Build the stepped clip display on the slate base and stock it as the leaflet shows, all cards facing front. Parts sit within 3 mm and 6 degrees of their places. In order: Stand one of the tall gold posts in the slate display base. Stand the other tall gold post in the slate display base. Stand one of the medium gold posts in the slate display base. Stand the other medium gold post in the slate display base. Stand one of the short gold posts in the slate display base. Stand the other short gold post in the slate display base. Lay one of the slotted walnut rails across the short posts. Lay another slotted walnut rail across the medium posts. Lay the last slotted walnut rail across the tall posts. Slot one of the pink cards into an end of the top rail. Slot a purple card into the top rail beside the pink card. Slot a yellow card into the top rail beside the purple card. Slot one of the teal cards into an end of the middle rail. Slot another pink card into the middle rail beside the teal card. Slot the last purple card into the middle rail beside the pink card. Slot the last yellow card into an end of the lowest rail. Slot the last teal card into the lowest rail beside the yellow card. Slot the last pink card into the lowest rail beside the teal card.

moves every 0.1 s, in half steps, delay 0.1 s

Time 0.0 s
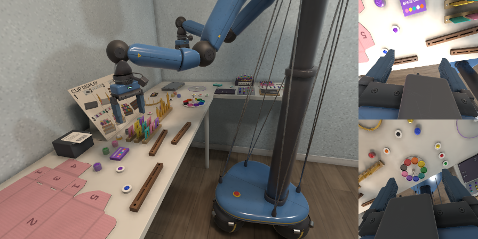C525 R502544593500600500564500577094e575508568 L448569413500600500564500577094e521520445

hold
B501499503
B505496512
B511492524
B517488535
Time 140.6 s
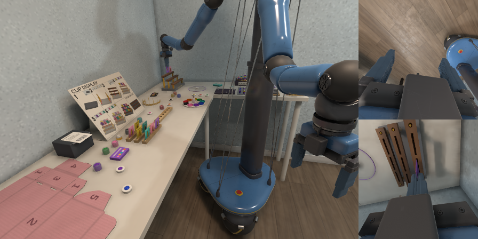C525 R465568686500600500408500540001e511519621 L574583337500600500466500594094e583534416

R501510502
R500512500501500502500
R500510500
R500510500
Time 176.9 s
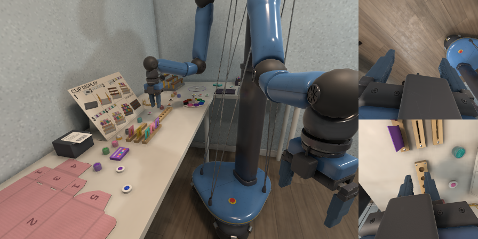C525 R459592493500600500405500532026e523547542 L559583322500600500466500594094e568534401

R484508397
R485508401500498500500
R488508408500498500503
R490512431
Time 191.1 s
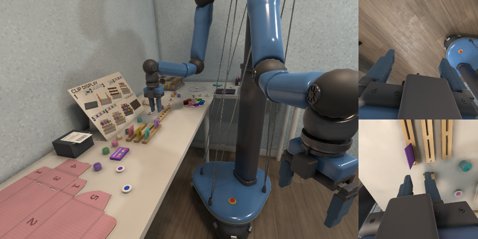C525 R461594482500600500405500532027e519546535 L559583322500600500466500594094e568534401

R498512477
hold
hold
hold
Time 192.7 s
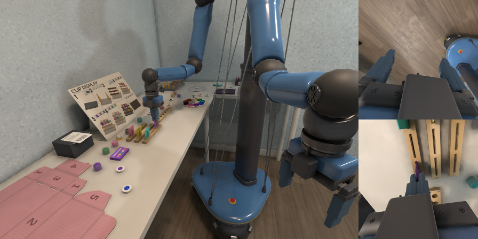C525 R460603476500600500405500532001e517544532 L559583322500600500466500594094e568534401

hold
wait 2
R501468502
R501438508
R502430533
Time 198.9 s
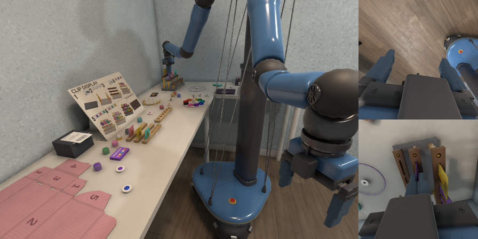C525 R470581668499600500408499540005e509530599 L559583322500600500466500594094e568534401

hold
R494498502
R491498504
R491500504
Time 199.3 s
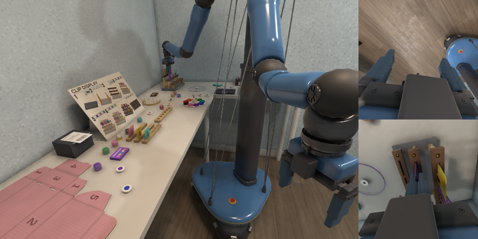C525 R469581668499600500408499540005e509530599 L559583322500600500466500594094e568534401

R495500504
hold
hold
R504500499
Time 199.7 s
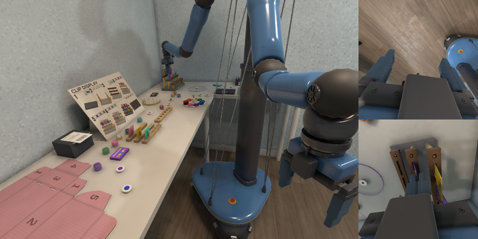C525 R468581669500600500408499540005e508529600 L559583322500600500466500594094e568534401

R507500495
R509500495
R507500497
R506498500
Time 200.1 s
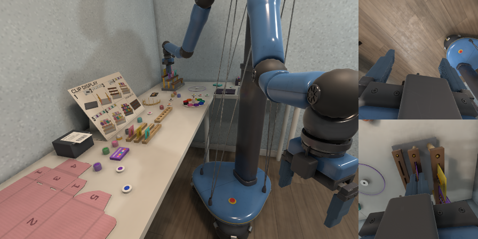C525 R470581668499600500408499540005e509530599 L559583322500600500466500594094e568534401

R504498499
hold
R499496498500500500515
R500470494
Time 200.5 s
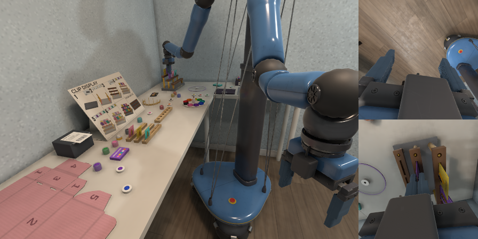C525 R470581668499600500408499540005e509530598 L559583322500600500466500594094e568534401

R498448484
R493462449
R488490413500498500500
R484506397503498503500
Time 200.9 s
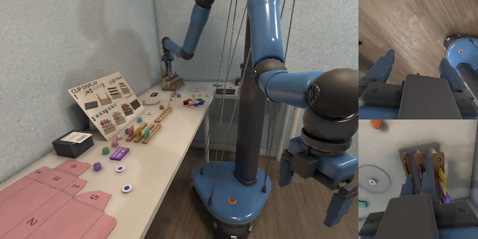C525 R469573660499600501408499540020e510533595 L559583322500600500466500594094e568534401

R483510395507498506500
R483512395509498507500
R484512397508498510500
R484512397
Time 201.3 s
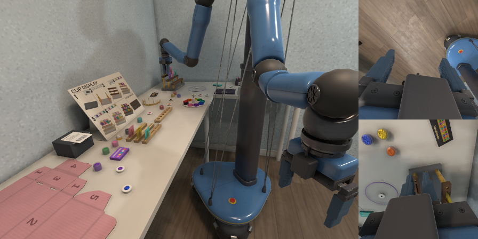C525 R465575637495600507408492538020e515542577 L559583322500600500466500594094e568534401

R483510395
R483510395498498501500
R485512394497498503503
R485512394
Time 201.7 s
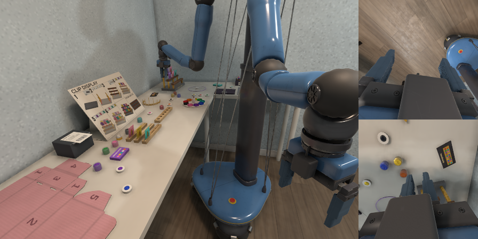C525 R462578613492599508408490537020e523547562 L559583322500600500466500594094e568534401

R485512394496498501500
R485512394494498502500
R483512395
R485512394494498496500
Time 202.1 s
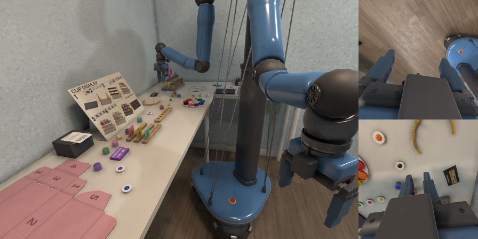C525 R459580590490599505408489537023e531548553 L559583322500600500466500594094e568534401

R485510394492498490500
R485512394493498494500
R485512394495498498500
R485510394
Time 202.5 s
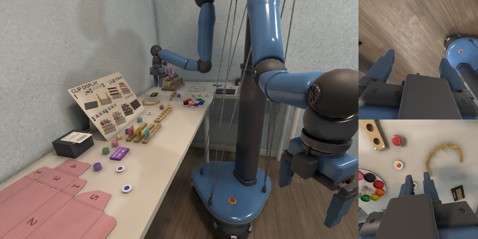C525 R456583566495600502407494536023e534548551 L559583322500600500466500594094e568534401

R482510393
R482512393496498495500
R485512394496498491503
R485510394499500492500
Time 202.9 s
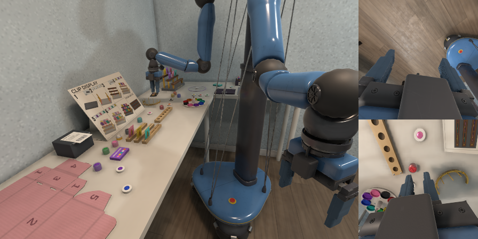C525 R453585543497600500406497535023e532548551 L559583322500600500466500594094e568534401

R482510393499500496500
R482510393497498499500
R483510395
R483510395498498501500
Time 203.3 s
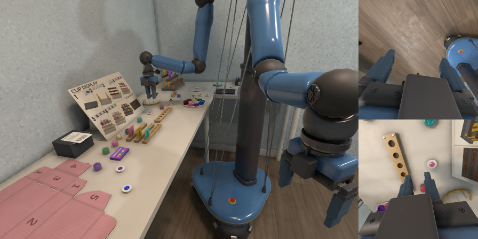C525 R450587519500600501406500534026e524548547 L559583322500600500466500594094e568534401

R482510393
R482510393
R482510391500498500500
R482510391
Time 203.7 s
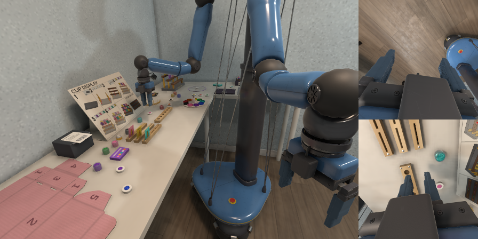C525 R447590496500600501406500533026e515545539 L559583322500600500466500594094e568534401

R482510393
R483508395
R483508395498498501500
R484508397
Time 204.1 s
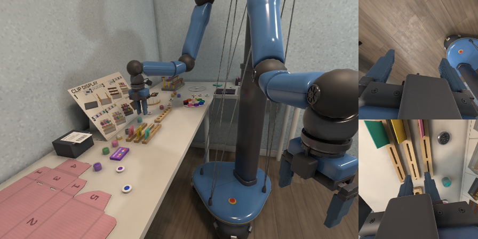C525 R443592473500600501405500533026e505539526 L559583322500600500466500594094e568534401

R485510405498498501503
R487514428
R491516454
R496510478
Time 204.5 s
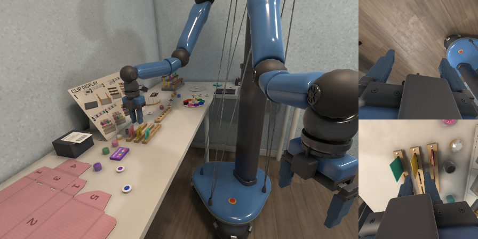C525 R441595454500600501405500531026e497530512 L559583322500600500466500594094e568534401

R499502496497500499503
hold
R499498503500500500500
hold
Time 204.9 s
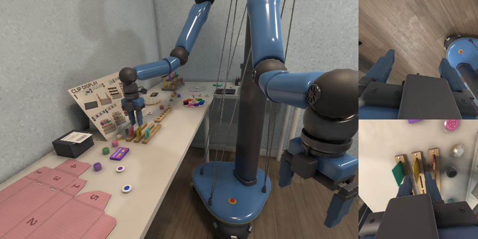C525 R441596453500600500405500531029e496528510 L559583322500600500466500594094e568534401

hold
hold
R499514498
R499528498
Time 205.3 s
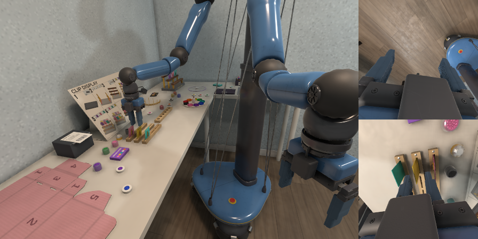C525 R440597453500600500405500531029e496528510 L559583322500600500466500594094e568534401

R500530500
R500524500
R500512500
hold
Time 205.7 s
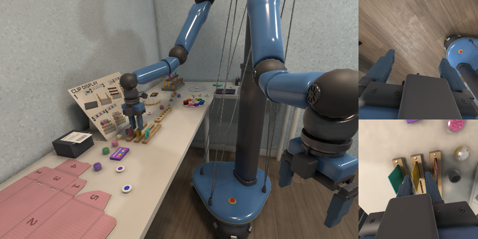C525 R440603452500600500405500531029e495527508 L559583322500600500466500594094e568534401

hold
R501500502500500500471
hold
hold
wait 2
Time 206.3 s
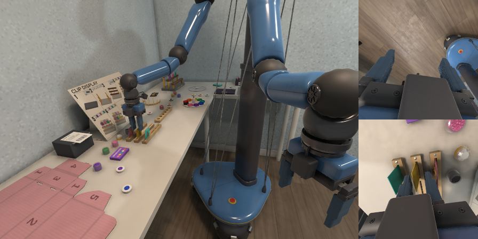C525 R440603452500600500405500531027e495527508 L559583322500600500466500594094e568534401

hold
hold
hold
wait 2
R501468502
